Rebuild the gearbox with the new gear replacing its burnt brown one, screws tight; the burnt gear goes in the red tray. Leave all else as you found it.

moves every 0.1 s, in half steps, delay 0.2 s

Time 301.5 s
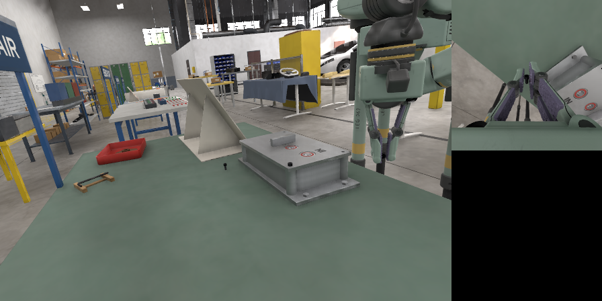C518 R565542356500600500412500548009e654495358

R494440511501592498500e479478499
R488444523500592500500e473482497
R483458539500590500500e475478500
R476470551500592500500e467488493
R475482557500590500500e461496489
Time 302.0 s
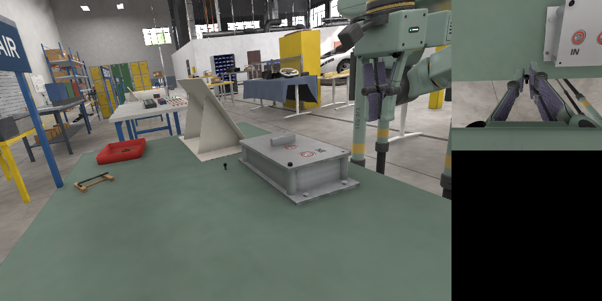C518 R564526358500600500471500596009e649494357

R474492559500590500500e463492492
R473498561500590500500e456502487
R471498562500592500500e453500488
R472500558502592501500e454498491
R476500551502584501500e453508488
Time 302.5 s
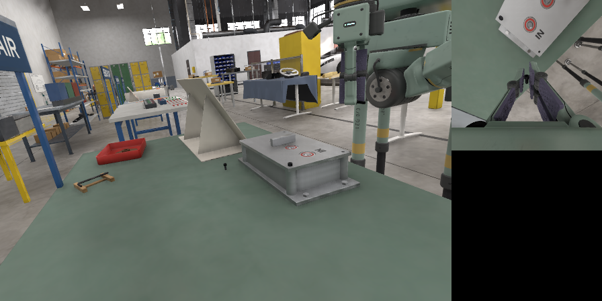C518 R557520374500600499561500579009e639491354

R487500532500552500500
R497500509500518500500
hold
hold
hold
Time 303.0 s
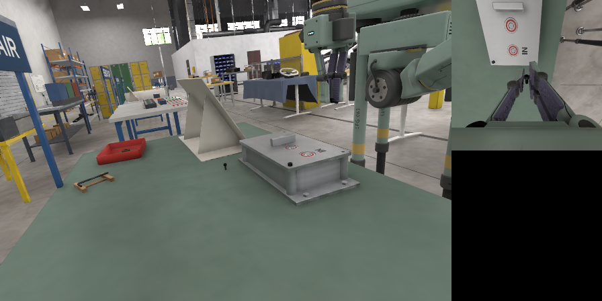C518 R552519385500600499595500532009e630492352

R502504501504500501500
R506514506510504501500e520508498
R512524515521510505500e538514500
R517532525535516510500e558524503
R520534534555520512500e571538503
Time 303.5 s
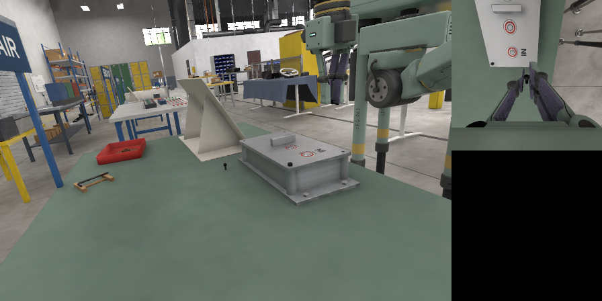C518 R553521385499600503595500531009e631494352

R517526537571520514500e570544505
R510510533580516514500e556542504
R502496524582510513500e539538503
R494484511580502512500e529534501
R486478497576492511500e527530503
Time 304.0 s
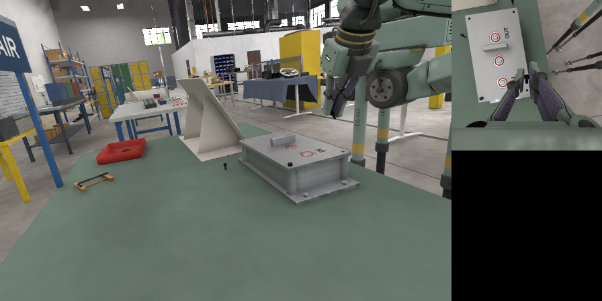C518 R557528394493584555599499514009e648503353

R483474482566484510500e523516506
R480476470554480510500e525508508
R482480466541476510500e524504510
R486486468527478507500e522502510
R492492478513486504500e513500506
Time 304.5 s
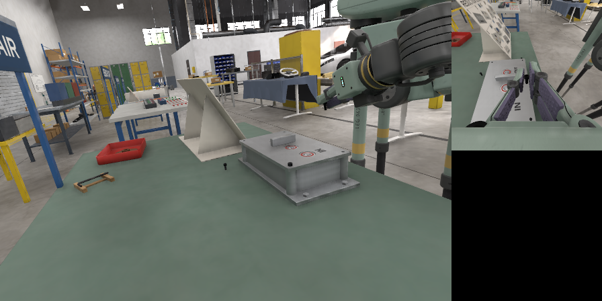C518 R554522392479532593598499522009e654509354

R497498491506494502500e505498504
Re499496502
hold
hold
R500522500
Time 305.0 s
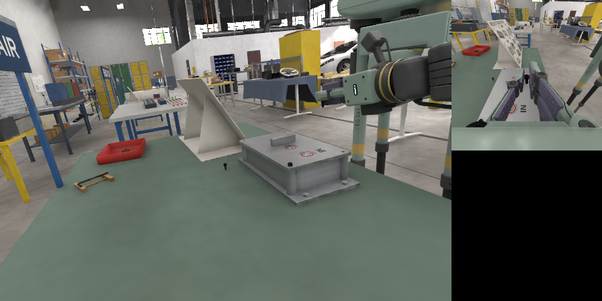C518 R552520387468517593594498533009e658509356

R500544500
R500558500e500530494
R500564500e499524496
R499562502
R499554502
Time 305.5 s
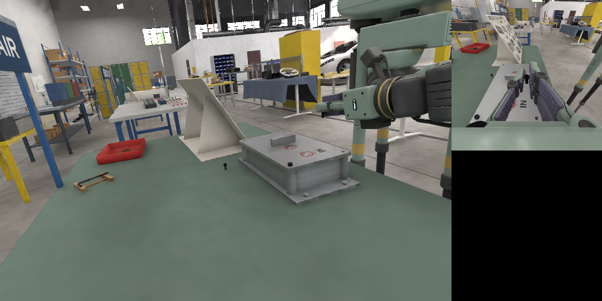C518 R552526387468517593595499533009e658513355

R500538500
R500526500
R500514500
R500508500
hold
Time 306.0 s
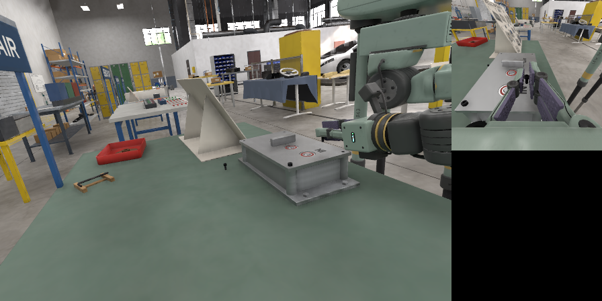C518 R552541387468517593595498533009e658520354

hold
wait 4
R500504500496500501500
R501510498494500500500e500488500
R501510498496500499500
R500510500
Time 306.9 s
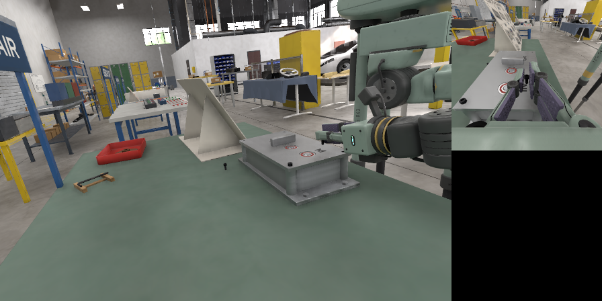C518 R552542387468519593595499533009e658520354

R499508502
hold
hold
R500500500500500500515
hold
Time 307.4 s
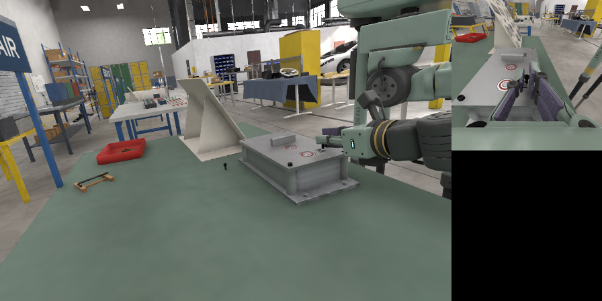C518 R552545387468521593595499533009e657519353

hold
hold
hold
hold
hold
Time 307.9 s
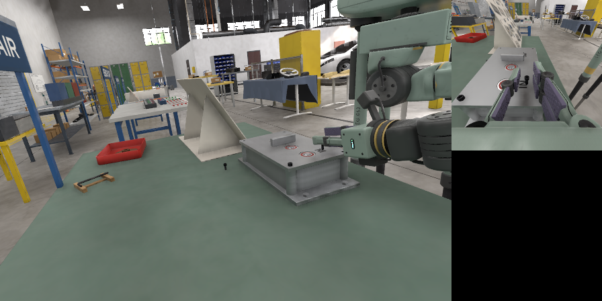C518 R552545387468521593595499533024e657519353

hold
hold
hold
hold
hold
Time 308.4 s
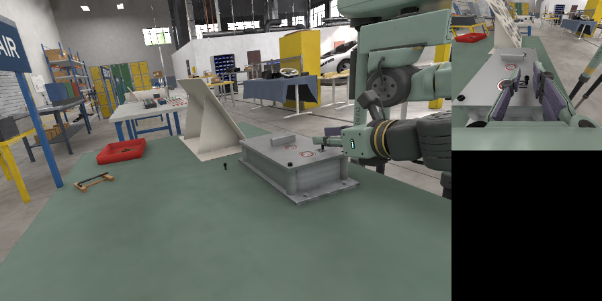C518 R552545387468521593595499533024e657519353

hold
hold
hold
Re500518500
Re506556500
